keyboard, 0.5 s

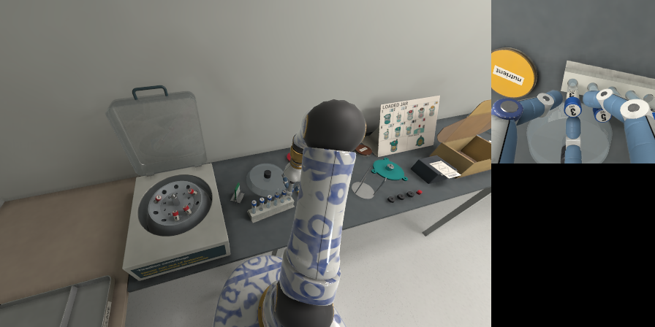R 194 664 506, 0 100 -1, -100 0 -8, 28, tips 0 -22 147, 19 11 146, -19 11 146. Base. Camera 770, 0 71 70, 100 0 0

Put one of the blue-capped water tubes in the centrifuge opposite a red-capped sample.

> x13 thumb 0 8 0 index -6 -4 0 middle 6 -4 0
